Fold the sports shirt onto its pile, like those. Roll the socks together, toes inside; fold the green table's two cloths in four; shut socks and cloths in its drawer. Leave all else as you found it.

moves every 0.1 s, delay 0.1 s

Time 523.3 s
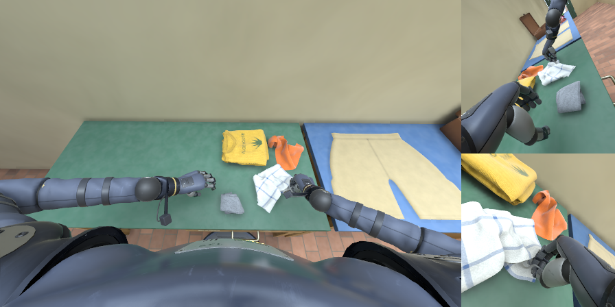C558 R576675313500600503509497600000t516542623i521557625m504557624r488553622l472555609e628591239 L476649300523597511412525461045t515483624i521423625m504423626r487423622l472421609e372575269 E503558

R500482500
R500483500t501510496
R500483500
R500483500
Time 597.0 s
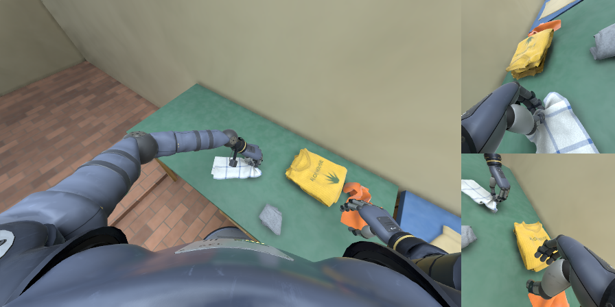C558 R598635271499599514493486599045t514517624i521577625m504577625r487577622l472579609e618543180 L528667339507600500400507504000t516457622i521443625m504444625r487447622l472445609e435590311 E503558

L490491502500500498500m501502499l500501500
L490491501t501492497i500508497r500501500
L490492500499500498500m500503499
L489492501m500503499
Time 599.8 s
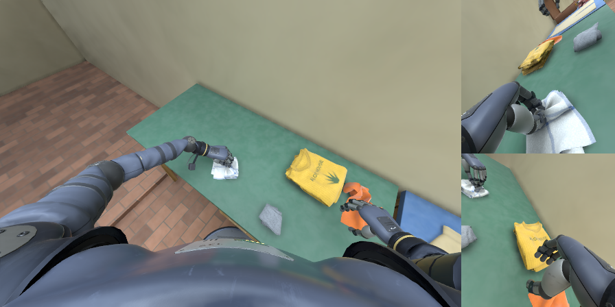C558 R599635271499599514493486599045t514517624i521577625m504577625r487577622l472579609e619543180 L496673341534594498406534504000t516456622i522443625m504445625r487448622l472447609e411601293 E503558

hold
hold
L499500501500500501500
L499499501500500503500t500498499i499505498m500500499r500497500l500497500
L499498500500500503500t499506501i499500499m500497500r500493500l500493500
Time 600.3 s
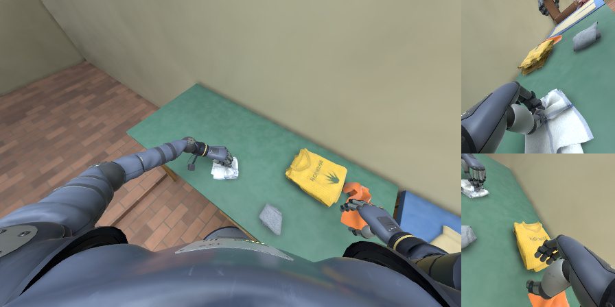C558 R599635271499599514493486599045t514517624i521577625m504577625r487577622l472579609e619543180 L495673342533594499406533504000t516456622i522443625m504445625r487448622l472447609e411602293 E503558

L499498500500500503500t499511502i499496500m500495501r500492499l500493500
L499499500500500503500t499513502i500493500m500493501r500491500l500492500
L499498500500500503500i500494501l500493500
L499498500500500503500t500506501i500495501m500495500r500494500l500493500
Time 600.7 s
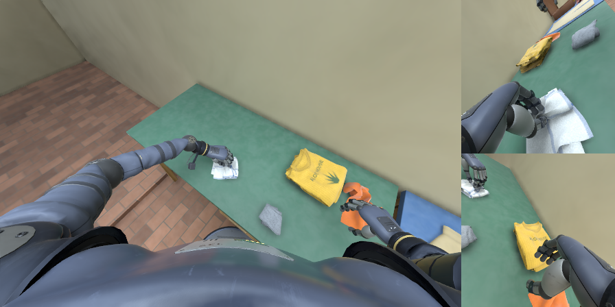C558 R599635271499599514493486599045t514517624i521577625m504577625r487577622l472579609e619543180 L495673342529596499404529504014t515467624i521439625m504439625r487439621l472438609e410600295 E503558

L499498500500500503500t500503500i500497500m500496500r500496500l500495500
L499498500500500502500t500503500i500497500m500496500r500496500l500496500
L499498500500500502500
L498494500501500504500
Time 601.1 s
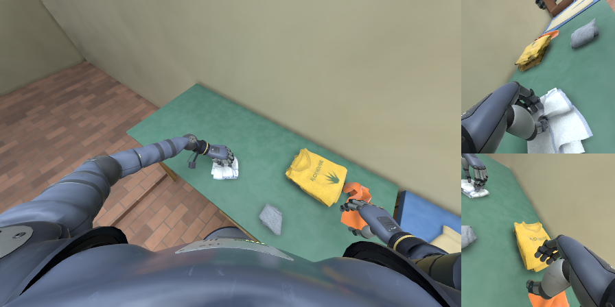C558 R599635271499599514493486599045t514517624i521577625m504577625r487577622l472579609e619543180 L494672342525597499403525504023t515472624i521434625m504434625r487434622l472432609e409598296 E503558

L496490500501500505500i500499500
L495488500500500505500e492485507
L495488500500500504500e493485508
L495488500500500504500
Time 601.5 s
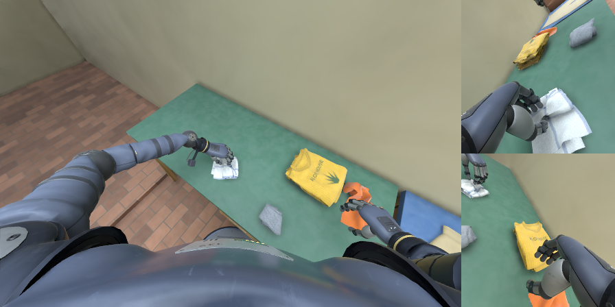C558 R599635271499599514493486599045t514517624i521577625m504577625r487577622l472579609e619543180 L492668342519598499402519504025t515473624i521433625m504433625r487433622l472431609e407593298 E503558

L494488500500500504500
L491487501500500503500
L487486502
L485485502
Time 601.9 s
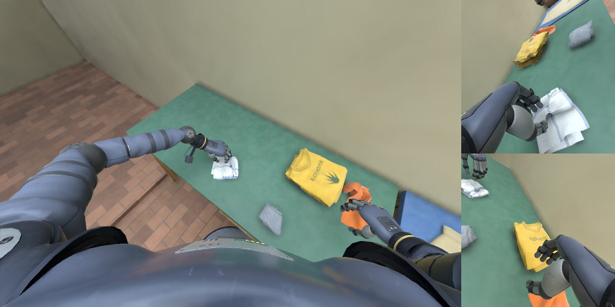C558 R598635271499599514493486599045t514517624i521577625m504577625r487577622l472579609e618542180 L489663342514599500401514504025t515473624i521433625m504433625r487433622l472431609e403588300 E503558

L485484502
L484485503
L486487502
L491492501
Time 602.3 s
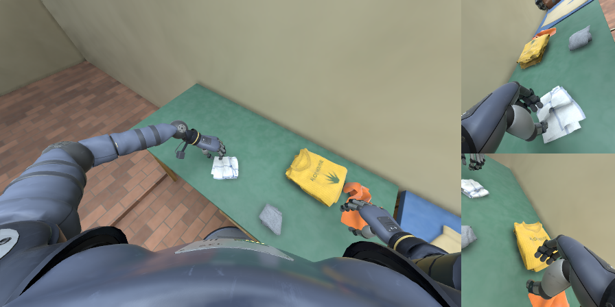C558 R599635271499599514493486599045t514517624i521577625m504577625r487577622l472579609e619542180 L482656343514599500401514504025t515473624i521433625m504433625r487433622l472431609e398584298 E503558

hold
hold
hold
hold
L511506499500500503500t500502500i500498500m500498500r500498500l500498500
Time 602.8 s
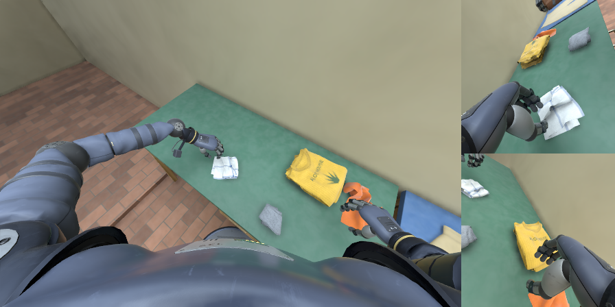C558 R599635271499599514493486599045t514517624i521577625m504577625r487577622l472579609e618542180 L481655343514599500401514504025t515473624i521433625m504433625r487433622l472431609e396583297 E503558

L522513497500500506500t500504500i500497500m500497500r500497500l500496500e519500515
L527516496500500507500t500503500r500497500e524500517
L527516497501500507500t500504500i500497500m500497500r500497500l500496500e525501516
L526516497501500507500
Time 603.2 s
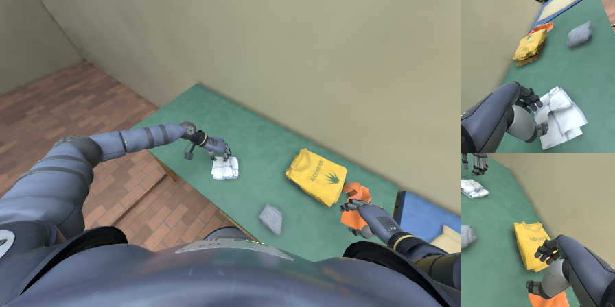C558 R598635271499599514493486599045t514517624i521577625m504577625r487577622l472579609e618543180 L489661342506600499400506504031t515476624i521430625m504430625r487430622l472428609e403583302 E503558

L526516496500500507500t500503500i500497500m500497500r500497500l500497500
L525516496500500507500
L524515497501500506500i500498500m500498500r500498500
L515513498501500504500
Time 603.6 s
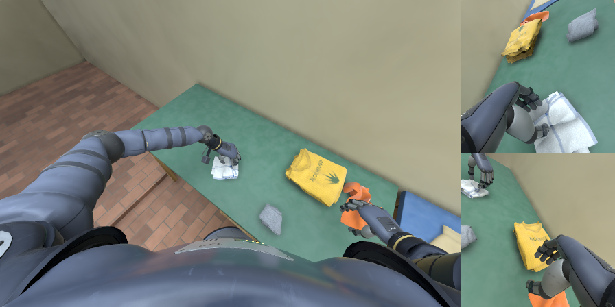C558 R599635271499599514493486599045t514517624i521577625m504577625r487577622l472579609e619543180 L500668341495600500400495505037t515479624i521427625m504427625r487427622l472425609e415585308 E503558

L506510499
L500509500
L499509500
L499510499
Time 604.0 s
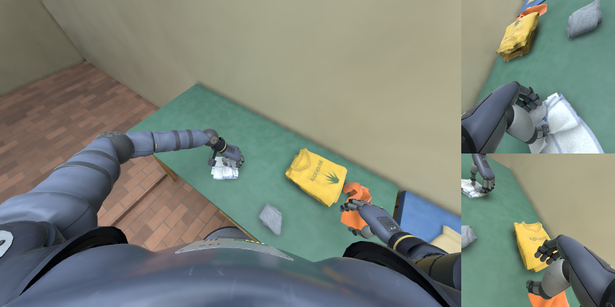C558 R599635271499599514493486599045t514517624i521577625m504577625r487577622l472579609e619543180 L502672341493600500400493504037t515479624i521427625m504427625r487426622l472424609e420587309 E503558

L500510500t501499500i500501500r500504500l501503500
L500506500t501493499i500503499m500502499r500506500l501506500
L498502500t501488498i500506499m500503499
L497500500500500499500t501485497i500507499m500504499
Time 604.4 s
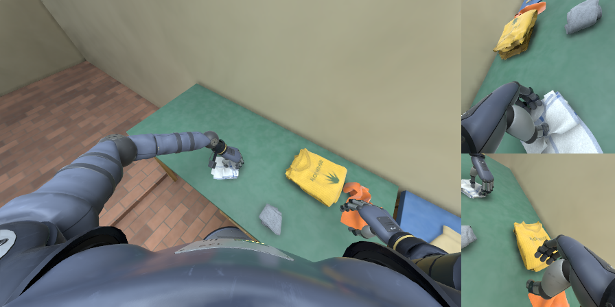C558 R598635271499599514493486599045t514517624i521577625m504577625r487577622l472579609e618543180 L502675340493600500400493505033t515476624i521429625m504427625r487430622l473428609e421589308 E503558

L497500500i500506499m500504499r500502500l500502500
L497500500t500493498i500505499m500504499r500503500l500503500
Lt500496499m500504500r500503500
L498500500500500499500t500497500i500503500r500503500l500503500
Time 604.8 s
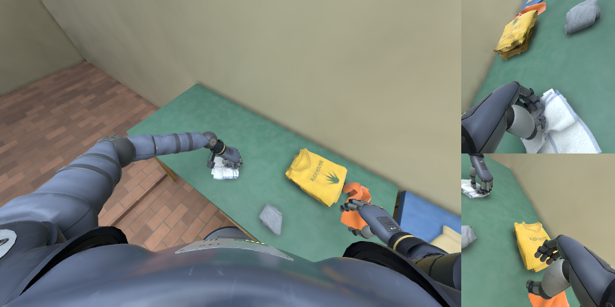C558 R599635271499599514493486599045t514517624i521577625m504577625r487577622l472579609e619543180 L501675340494600500400494504014t516463621i521436624m504432624r487434622l473432609e420589308 E503558

L498500500m500502500r500502500
L498500500500500499500t500497500i500503500m500502500r500503500l500503500
L498499500i500503500m500503500r500503500l500503500
L498500500500500499500t500497499i500503500r500503500l500503500
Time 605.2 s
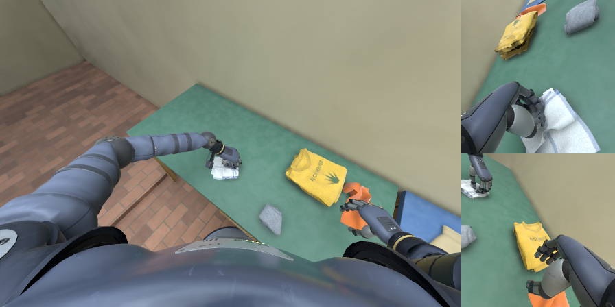C558 R599635271499599514493486599045t514517624i521577625m504577625r487577622l472579609e619543180 L500675340495600500400495505008t516460621i521439624m504435624r487437622l473435609e419590307 E503558

L498500501t500497499i500503500m500503500r500503500l500503500
L497500500m500503500
L497500500500500499500t500498500i500502500r500502500l500502500
L498500500t500498500i500502500m500502500r500502500l500502500
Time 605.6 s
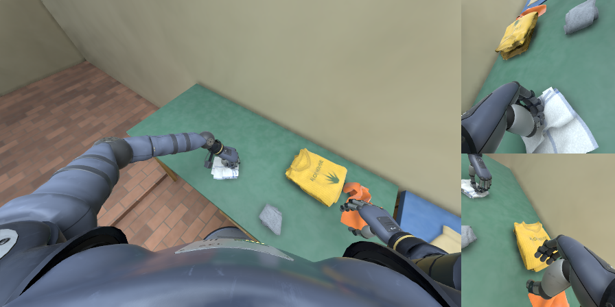C558 R598635271499599514493486599045t514517624i521577625m504577625r487577622l472579609e618543180 L499675340496600500400496505001t516457620i521442624m504439624r487440622l473438609e418590306 E503558

L498500500t500498500m500502500r500502500l500502500
L498500500t500497500i500502500r500502500l500502500
L498500500500500499500i500503499m500502500r500502500l500502500
L498500500m500502500r500502500l500502500
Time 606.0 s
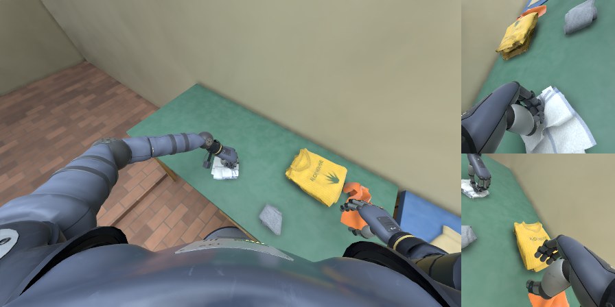C558 R599635271499599514493486599045t514517624i521577625m504577625r487577622l472579609e619543180 L499675341497600500400497505000t516455621i521443624m504441624r487442622l473441609e417590306 E503558

L498500500t499505503i500501501m500503501r500506500l500505500
Lm500503501e499497502
Lt499504503i500501501m500503501r500506500l500505500
Lt500499501i500504500m500504500r500506500l500505500
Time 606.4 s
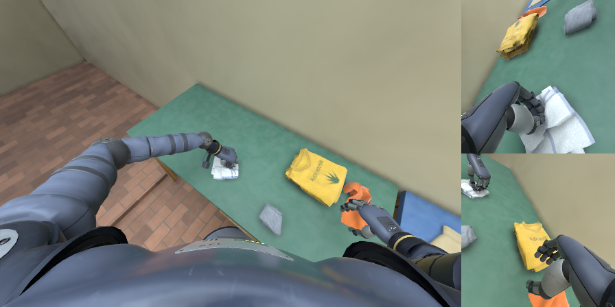C558 R599635271499599514493486599045t514517624i521577625m504577625r487577622l472579609e619542180 L498675341498600500400498505000t515459623i521444625m504444625r487448622l472445609e417590306 E503558

Lm500505500l500505500
Lt500496500i500504500m500505500
Lt500496500i500505500m500505500
L499499500500500499500t500495500m500505500
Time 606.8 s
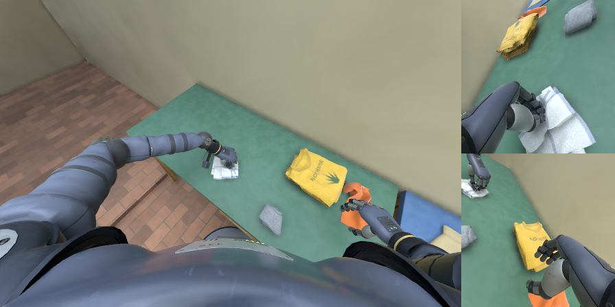C558 R599635271499599514493486599045t514517624i521577625m504577625r487577622l472579609e619542180 L498675341498600500400498505000t515458625i521447626m504449625r487453622l472450609e417590306 E503558

L498494500500500497500t500495500i500506499
L496490500500500496500t501493498i499505498m500502499
L494488500500500496500t501485495i499509497m500505498
L494488500500500495500t502480493i498511496m501506497
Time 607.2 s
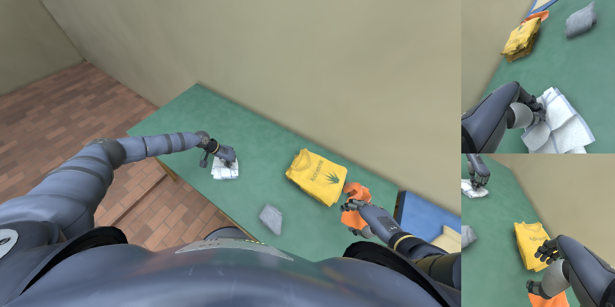C558 R599635271499599514493486599045t514517624i521577625m504577625r487577622l472579609e618542180 L497672341502600500400502505000t515458626i521449626m504451626r487453622l472451609e414589305 E503558

L495489500499500495500m501506497
L498493500
hold
hold
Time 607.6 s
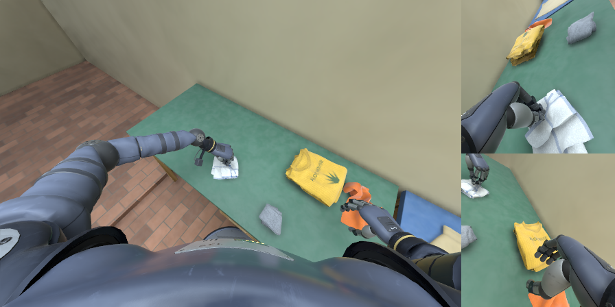C558 R599635271499599514493486599045t514517624i521577625m504577625r487577622l472579609e619542180 L496668341507600500400507505000t514456625i521449626m504452626r487453622l472451609e410589303 E503558

L500500500
hold
Lt501501499i500501499m500497499r500496500l500496500
Li501500500
Lt500501499
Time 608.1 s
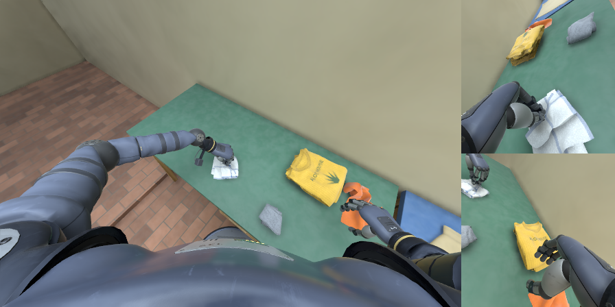C558 R599635271499599514493486599045t514517624i521577625m504577625r487577622l472579609e619542180 L496668341507600500400507505000t514458625i521449626m504451625r487451622l472449609e410589303 E503558

Lt500498498l500499500
Lt501496498i500500499m500501500
Lt501495498
Lt501494499i500501500
Lt501495499
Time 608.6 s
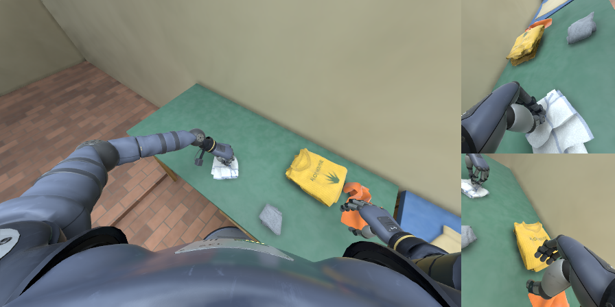C558 R599635271499599514493486599045t514517624i521577625m504577625r487577622l472579609e619542180 L496668341507600500400507505000t514459624i521451625m504450625r487449622l472447609e410589303 E503558

L501500499500500501500i500499500
L502500498500500503500t501500499i500496501m500498500r500497500l500497500
L503500497500500504500t501505500i500493501m500494500r500494500l500494500
L503500497500500504500t501509500i501491500m500491501r500492499l500493500
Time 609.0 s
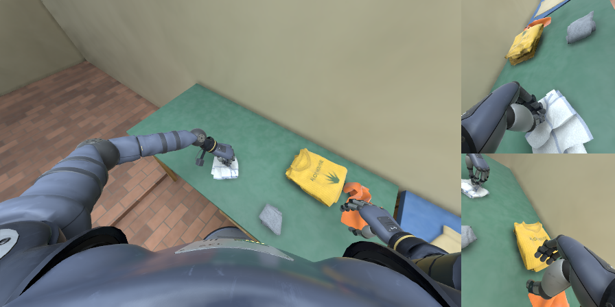C558 R599635271499599514493486599045t514517624i521577625m504577625r487577622l472579609e619542180 L496668340504600500400504505000t514458624i522447626m504449625r487448622l472446609e411588304 E503558

L503500497501500505500t500507500i500493500m500493500r500494500l500494500
L503501497501500505500t500508500i500493499m500493500r500493500l500493500
L503500497500500505500i499496499m500495499r500494500l500494500
L503500497500500505500t500506500i499495499m500494500r500493500l500493500
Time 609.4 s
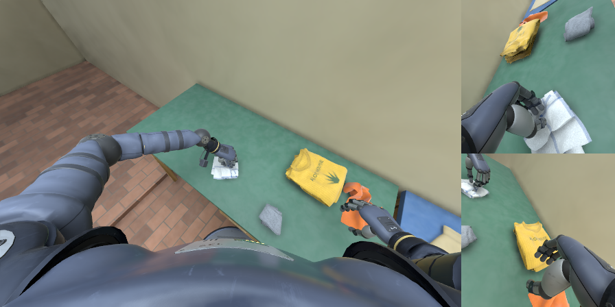C558 R599635271499599514493486599045t514517624i521577625m504577625r487577622l472579609e619542180 L497669339497600501400497504013t515467624i522438626m504440625r487439622l472437609e412586306 E503558

L504500497500500504500t500505500i499495500m500494500r500494500l500494500
L503501497500500504500t500505500i500495500m500494500r500495500l500495500
L503500497500500505500t500506500i500494500m500494500r500494500l500494500
L503500496500500505500
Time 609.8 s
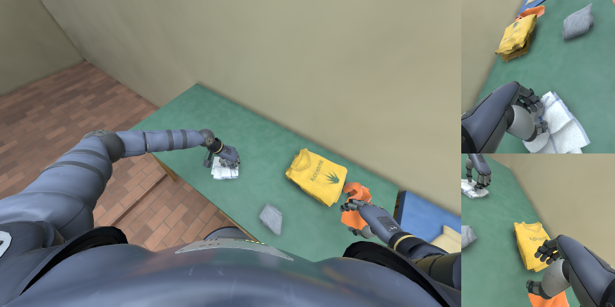C558 R599635271499599514493486599045t514517624i521577625m504577625r487577622l472579609e618542180 L498669338491600500401491504026t515473624i521433625m504432625r487432622l472430609e415585308 E503558

L504501496500500505500t501506500i500494500m500494500r500494500l500494500
L503501497501500505500m500496500
L503500497501500505500t500506500i500495500m500494500r500495500l500495500
L503500497500500505500
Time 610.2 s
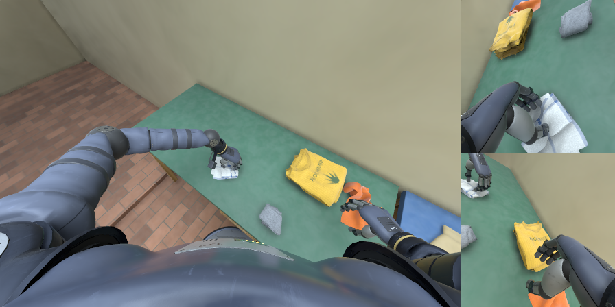C558 R599635271499599514493486599045t514517624i521577625m504577625r487577622l472579609e618542180 L499669336483599501402483504038t515479624i521426625m504426625r487426622l472424609e418583310 E503558

L503502498
L501506499500500502500i500499500
L500509499
L499510499
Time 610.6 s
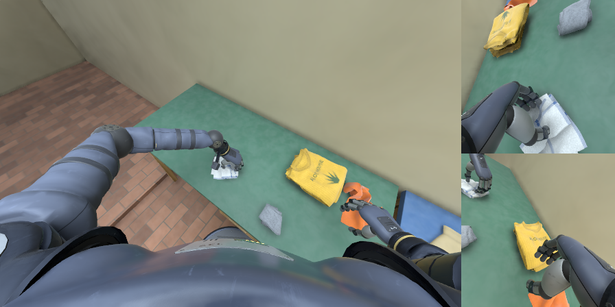C558 R599635271499599514493486599045t514517624i521577625m504577625r487577622l472579609e618542180 L500671336479598501402479504045t515483624i521424625m504423625r487423622l472421609e421583311 E503558

L496509500
L490504501e495498499
L486501501
L484499501
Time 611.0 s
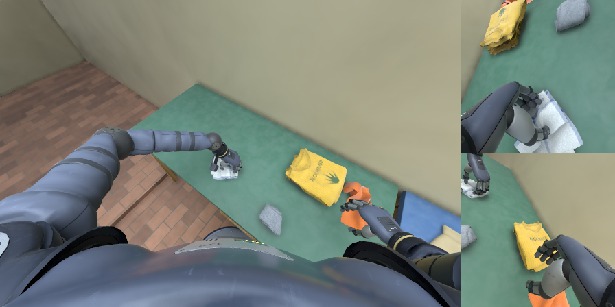C558 R598635271499599514493486599045t514517624i521577625m504577625r487577622l472579609e618543180 L497674336479598501402479504045t515483624i521423625m504423625r487423622l472421609e421584311 E503558

L484500500
L484499501
L485500500
L484500501
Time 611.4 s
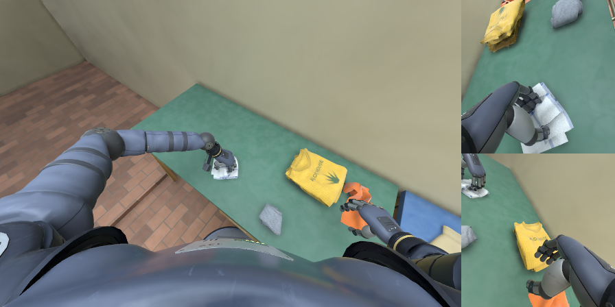C558 R599635271499599514493486599045t514517624i521577625m504577625r487577622l472579609e619543180 L491674336479598501402479504045t515483624i521423625m504423625r487423622l472421609e416583309 E503558

L484500501
L484500501
L485500500
L485500501
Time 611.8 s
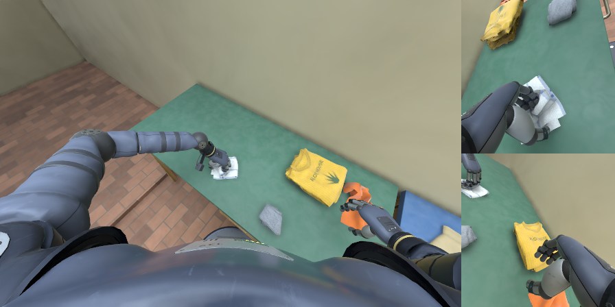C558 R599635271499599514493486599045t514517624i521577625m504577625r487577622l472579609e619543180 L484674336479598501402479504045t515483624i521423625m504423625r487423622l472421609e410583307 E503558

L484500501
L484500501
L485500501e491494498
L487499501e492495498
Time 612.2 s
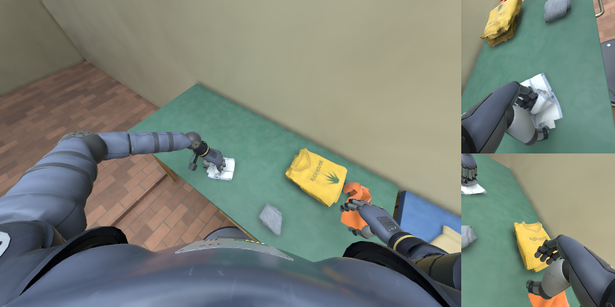C558 R599635271499599514493486599045t514517624i521577625m504577625r487577622l472579609e619543180 L477674336479598501402479504045t515483624i521423625m504423625r487423622l472421609e406582305 E503558

L489498500
L489499500
L489499500
L489499501
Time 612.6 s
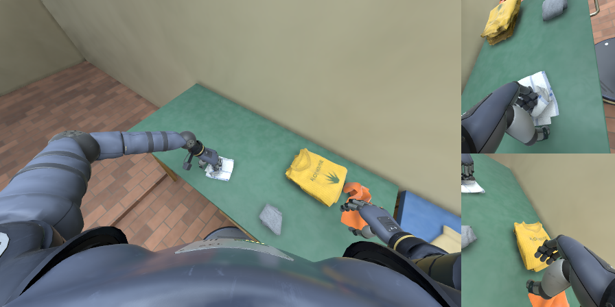C558 R599635271499599514493486599045t514517624i521577625m504577625r487577622l472579609e618542180 L472673337479598501402479504045t515483624i521423625m504423625r487423622l472421609e402580304 E503558

L490495501500500497500
L492487503500500492500
L492479505499500488500
L493477505499500487500
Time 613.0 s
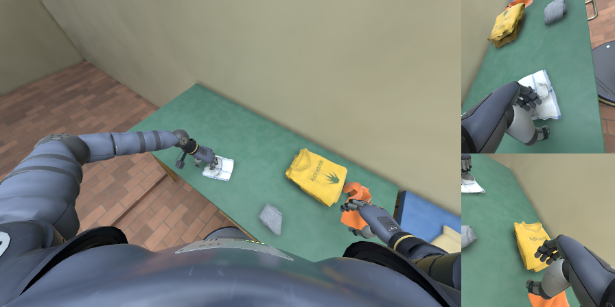C558 R598635271499599514493486599045t514517624i521577625m504577625r487577622l472579609e618542180 L469669338486599501401486504045t515483624i521423625m504423625r487423622l472421609e398579300 E503558

L493477505499500487500
L494477505499500487500
L495482504500500489500
L497491502500500494500
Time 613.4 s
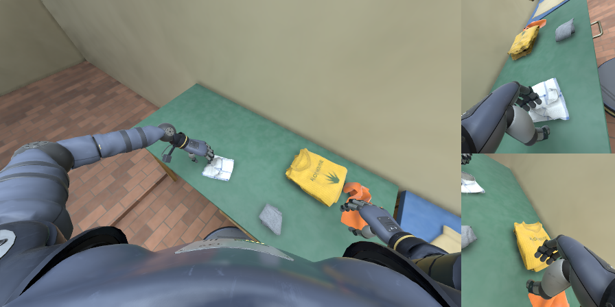C558 R599635271499599514493486599045t514517624i521577625m504577625r487577622l472579609e619542180 L467659340506600500400506504045t515483624i521423625m504423625r487423622l472421609e390579294 E503558

hold
hold
hold
hold
